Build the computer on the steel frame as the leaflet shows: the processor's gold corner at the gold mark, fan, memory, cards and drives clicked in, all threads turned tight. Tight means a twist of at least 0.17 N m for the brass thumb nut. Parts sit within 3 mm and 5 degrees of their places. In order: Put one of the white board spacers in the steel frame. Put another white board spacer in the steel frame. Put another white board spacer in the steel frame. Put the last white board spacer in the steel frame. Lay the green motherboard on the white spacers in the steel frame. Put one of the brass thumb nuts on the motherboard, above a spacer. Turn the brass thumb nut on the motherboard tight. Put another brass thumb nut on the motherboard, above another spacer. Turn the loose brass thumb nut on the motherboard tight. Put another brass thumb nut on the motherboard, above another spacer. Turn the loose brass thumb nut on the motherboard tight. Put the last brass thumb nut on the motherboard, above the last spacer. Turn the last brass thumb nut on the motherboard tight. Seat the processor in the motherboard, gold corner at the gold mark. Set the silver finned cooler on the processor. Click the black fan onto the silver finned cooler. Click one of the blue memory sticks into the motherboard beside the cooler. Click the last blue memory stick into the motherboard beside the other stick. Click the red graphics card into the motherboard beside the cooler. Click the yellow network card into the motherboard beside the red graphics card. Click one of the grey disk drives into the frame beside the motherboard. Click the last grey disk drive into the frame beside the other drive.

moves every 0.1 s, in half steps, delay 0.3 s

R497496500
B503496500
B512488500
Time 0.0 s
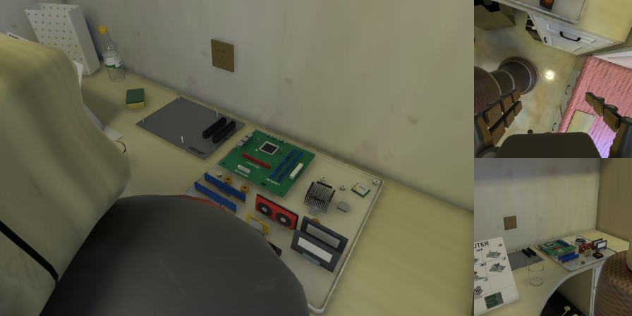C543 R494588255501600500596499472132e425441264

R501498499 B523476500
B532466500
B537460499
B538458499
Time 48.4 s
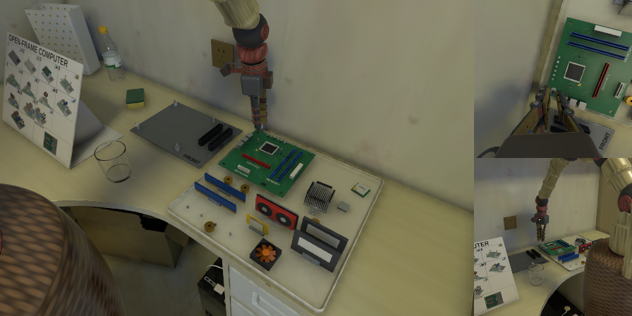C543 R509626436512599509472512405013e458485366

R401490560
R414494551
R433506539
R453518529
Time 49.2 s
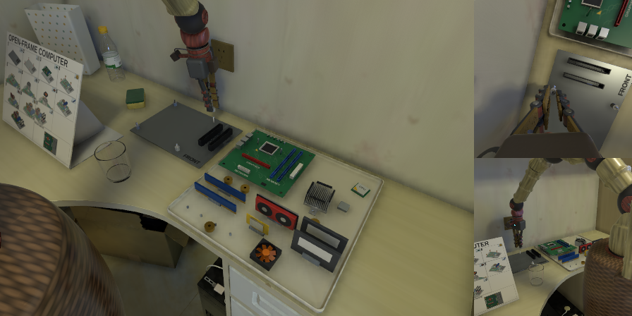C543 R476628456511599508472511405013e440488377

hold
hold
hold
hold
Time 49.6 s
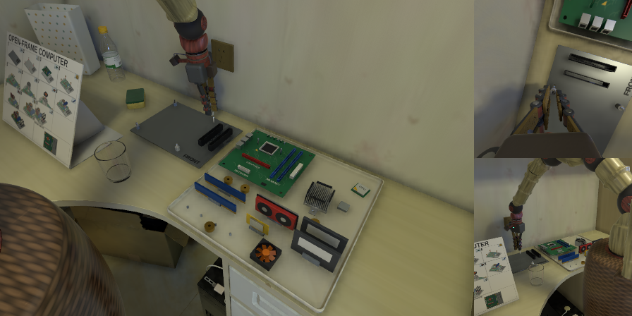C543 R476631457511599508472511405013e440491379

R501496499
R503498497
R503498497
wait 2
R500496497
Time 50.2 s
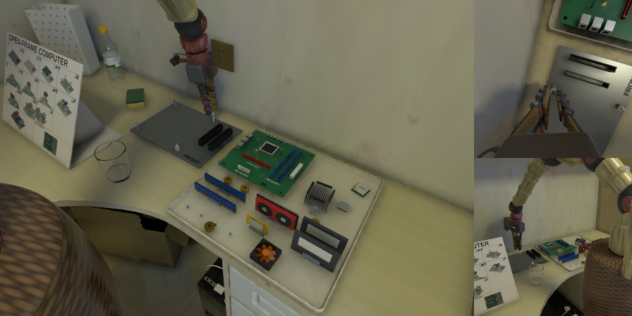C543 R476631457511599508472511405013e440491379

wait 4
R500498497503500500500
R504498496507498499500
R506500495509498498500
R504500496507500499500
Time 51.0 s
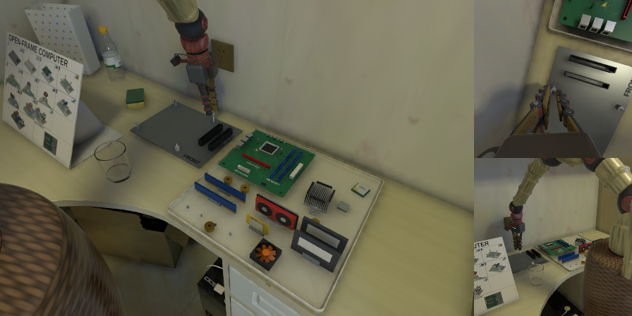C543 R476631457511599509472511405013e440491379

R500504497
R500508497
R499508499
R499508499
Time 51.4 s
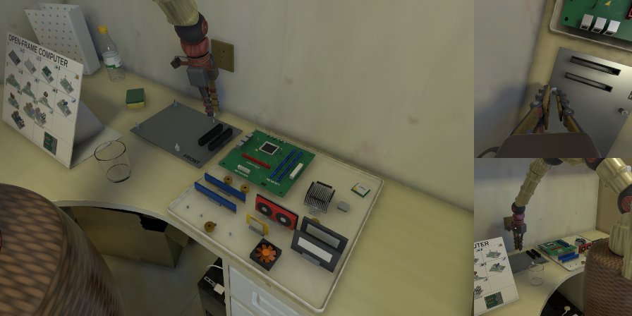C543 R477632456511598513472516405013e441490378

R500508497
R500508497
R501506499
R499508499
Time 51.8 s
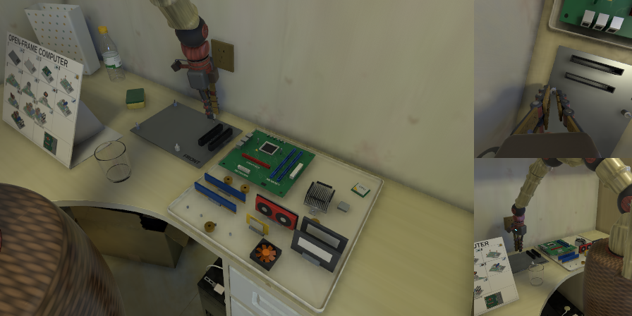C543 R477635456511599513472515405013e441492378

R499508499
R500510497
R500508497
R500506497
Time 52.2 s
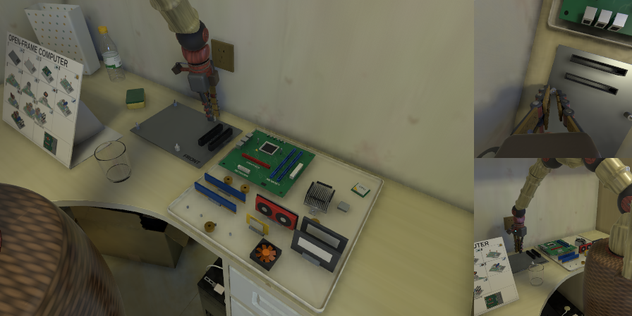C543 R477637456511599513472516405013e441493379

hold
hold
R500498497500500500510
hold
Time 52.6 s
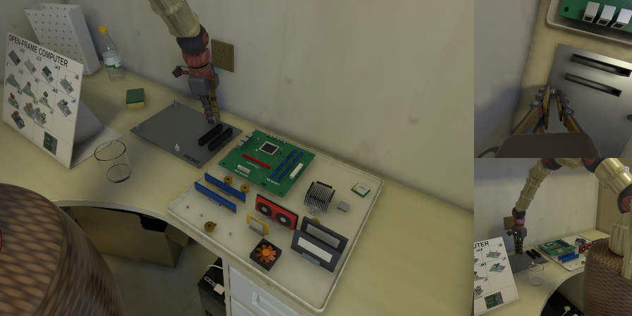C543 R477639456512598513472516405013e441495379

hold
hold
hold
hold
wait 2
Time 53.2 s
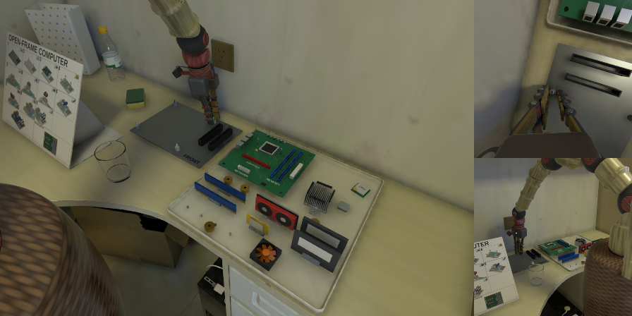C543 R477639456512599513472516405023e442495379

R500474497
R503452494500500500540
R518430481500504500540
R534430461497508503540
R560448435495512507540
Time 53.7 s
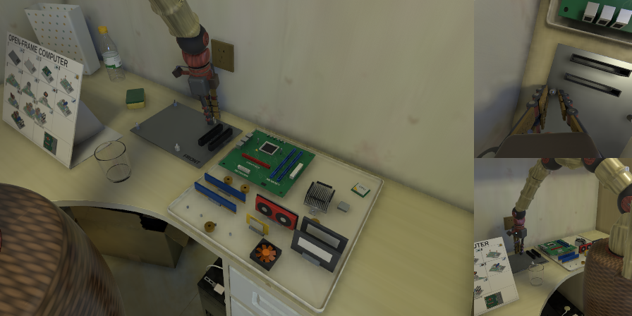C543 R477637456512598513472516405023e441492378

R579472415494516508540
R591490404491520508540
R591494404491522508540
R589494405491522508540
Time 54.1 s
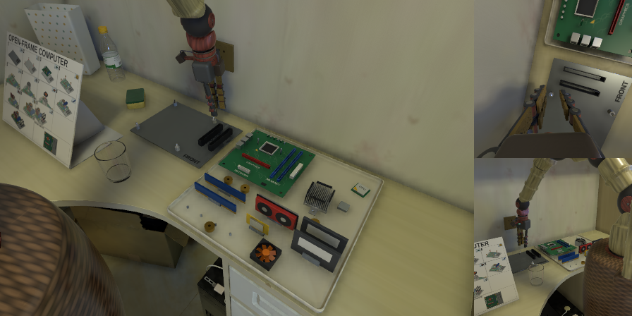C543 R486625446510599510466513407038e447483370

R585494406492522510540
R576494414494518508536
R566498424496514504500
R552506439497510503500
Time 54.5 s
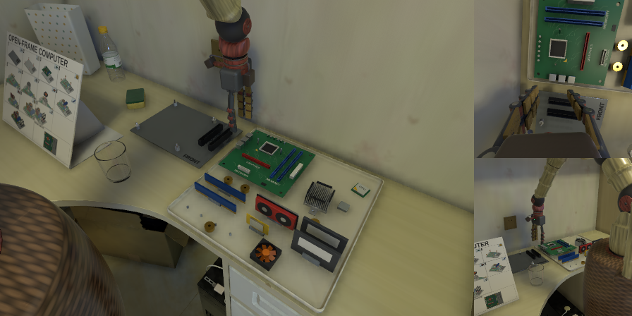C543 R505624427504600504451505413074e460481362

R539516454497508503500
R522524474
R508526490499502499500
R497516497
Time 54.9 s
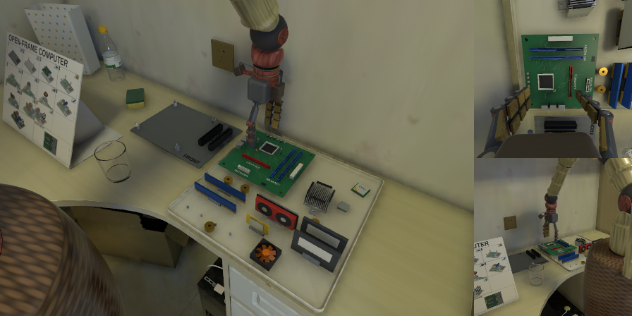C543 R519625412500600501443501418105e468483356

hold
Re508506512
R497496497
hold
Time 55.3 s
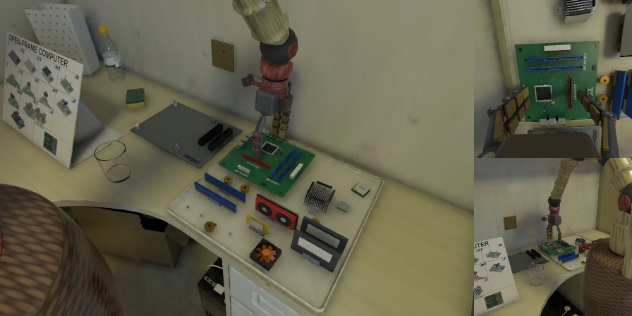C543 R521630410500600500442500419105e470486356

hold
hold
hold
hold
